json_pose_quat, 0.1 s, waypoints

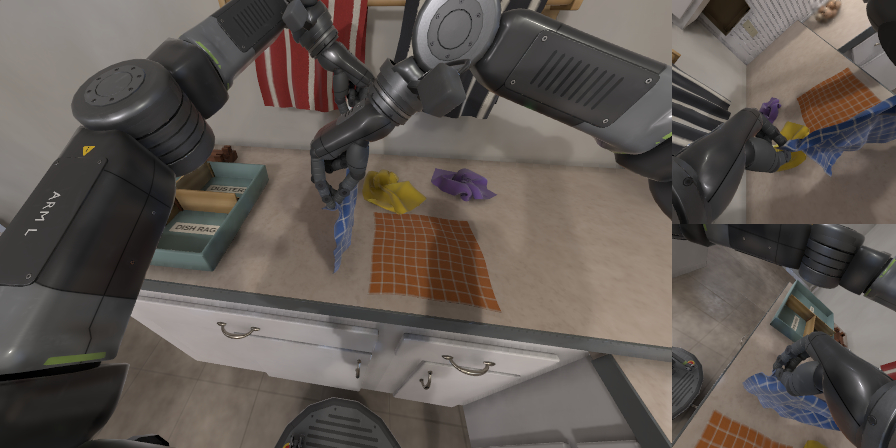R 373 48 217, 0 1 -100, 0 100 1, 0, tips 19 48 121, 26 57 126, 6 51 123, -10 43 56, -22 42 51. L 583 46 252, -1 0 -100, -11 99 0, 0, tips 11 -42 124, 17 -52 126, 6 -45 63, -10 -43 56, -22 -42 51. Base. Head 8 42. Camera 93 12 429, 71 10 -69, 14 -99 0
{"right": {"position": [0.373, 0.048, 0.217], "rotation": [0.001, 0.001, 1.000, 0.003], "gripper": 0.000, "thumb": [0.019, 0.048, 0.121], "index": [0.026, 0.057, 0.126], "middle": [0.006, 0.051, 0.123], "ring": [-0.010, 0.043, 0.056], "little": [-0.022, 0.042, 0.051]}, "left": {"position": [0.583, 0.046, 0.252], "rotation": [0.003, 0.053, -0.999, 0.000], "gripper": 0.000, "thumb": [0.011, -0.042, 0.124], "index": [0.017, -0.052, 0.126], "middle": [0.006, -0.045, 0.063], "ring": [-0.010, -0.043, 0.056], "little": [-0.022, -0.042, 0.051]}, "base": [0.000, 0.000, 0.000], "head": [0.139, 0.732]}

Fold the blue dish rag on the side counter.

{"right": {"position": [0.370, -0.003, 0.227], "rotation": [0.001, 0.003, 1.000, 0.000], "thumb": [0.021, 0.078, 0.101], "index": [0.019, 0.033, 0.115], "middle": [0.004, 0.036, 0.114], "ring": [-0.010, 0.044, 0.056], "little": [-0.021, 0.041, 0.052]}, "left": {"position": [0.580, -0.005, 0.262], "rotation": [-0.001, 0.040, -0.999, 0.001], "gripper": 0.001, "thumb": [0.018, -0.063, 0.115], "index": [0.020, -0.029, 0.115], "ring": [-0.010, -0.044, 0.055], "little": [-0.021, -0.041, 0.051]}, "head": [0.146, 0.730]}
